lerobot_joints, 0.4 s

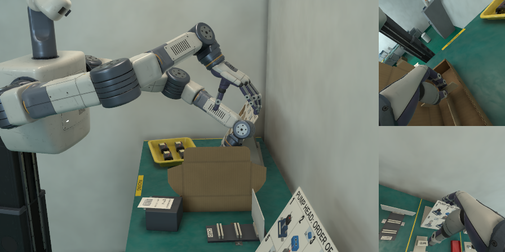R joints 105 13 -85 81 -111 87 -112, 624 23 472, 0 0 -100, 100 0 0, 96, tips 15 -12 123, 21 106 124, 4 106 125, -13 107 122, -28 104 102. L joints 74 42 -104 59 112 -96 -154, 493 358 97, -1 -4 -100, 98 22 -2, 0, tips 16 -38 124, 24 -52 125, 7 -51 125, -10 -43 56, -22 -42 51. Torso joints 816. Base. Camera 826 -1271 846, -24 92 -31, 97 25 -2
{"right_j1.pos": 105.1, "right_j2.pos": 12.7, "right_j3.pos": -85.1, "right_j4.pos": 80.9, "right_j5.pos": -111.2, "right_j6.pos": 86.5, "right_j7.pos": -112.0, "right_grip.pos": 100, "right_thumb_x.pos": 15.0, "right_thumb_y.pos": -12.0, "right_thumb_z.pos": 123.1, "right_index_x.pos": 21.1, "right_index_y.pos": 105.6, "right_index_z.pos": 124.2, "right_middle_x.pos": 4.0, "right_middle_y.pos": 106.3, "right_middle_z.pos": 125.3, "right_ring_x.pos": -12.5, "right_ring_y.pos": 106.7, "right_ring_z.pos": 121.6, "right_little_x.pos": -28.1, "right_little_y.pos": 104.4, "right_little_z.pos": 102.2, "left_j1.pos": 73.7, "left_j2.pos": 42.2, "left_j3.pos": -103.9, "left_j4.pos": 58.6, "left_j5.pos": 111.8, "left_j6.pos": -95.6, "left_j7.pos": -154.4, "left_grip.pos": 0, "left_thumb_x.pos": 15.7, "left_thumb_y.pos": -37.8, "left_thumb_z.pos": 124.1, "left_index_x.pos": 23.6, "left_index_y.pos": -52.0, "left_index_z.pos": 124.9, "left_middle_x.pos": 7.2, "left_middle_y.pos": -50.7, "left_middle_z.pos": 125.2, "left_ring_x.pos": -9.9, "left_ring_y.pos": -43.1, "left_ring_z.pos": 55.7, "left_little_x.pos": -21.9, "left_little_y.pos": -41.7, "left_little_z.pos": 50.7, "t1.pos": 815.6, "forward.pos": 0.0, "left.pos": 0.0, "turn_left.pos": 0.0}

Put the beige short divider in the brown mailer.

{"right_j1.pos": 105.1, "right_j2.pos": 12.7, "right_j3.pos": -85.1, "right_j4.pos": 80.9, "right_j5.pos": -111.2, "right_j6.pos": 86.6, "right_j7.pos": -112.0, "right_grip.pos": 100, "right_thumb_x.pos": 14.9, "right_thumb_y.pos": -12.0, "right_thumb_z.pos": 123.1, "right_index_x.pos": 21.1, "right_index_y.pos": 105.6, "right_index_z.pos": 124.3, "right_middle_x.pos": 3.9, "right_middle_y.pos": 106.3, "right_middle_z.pos": 125.3, "right_ring_x.pos": -12.6, "right_ring_y.pos": 106.7, "right_ring_z.pos": 121.6, "right_little_x.pos": -28.1, "right_little_y.pos": 104.4, "right_little_z.pos": 102.2, "left_j1.pos": 71.7, "left_j2.pos": 40.3, "left_j3.pos": -103.4, "left_j4.pos": 55.5, "left_j5.pos": 111.6, "left_j6.pos": -95.2, "left_j7.pos": -156.8, "left_grip.pos": 0, "left_thumb_x.pos": 16.2, "left_thumb_y.pos": -48.6, "left_thumb_z.pos": 120.3, "left_index_x.pos": 22.4, "left_index_y.pos": -47.3, "left_index_z.pos": 123.0, "left_middle_x.pos": 6.0, "left_middle_y.pos": -44.1, "left_middle_z.pos": 121.6, "left_ring_x.pos": -10.1, "left_ring_y.pos": -43.3, "left_ring_z.pos": 55.6, "left_little_x.pos": -21.5, "left_little_y.pos": -41.7, "left_little_z.pos": 50.6, "t1.pos": 815.7, "forward.pos": 0.0, "left.pos": 0.1, "turn_left.pos": 0.0}
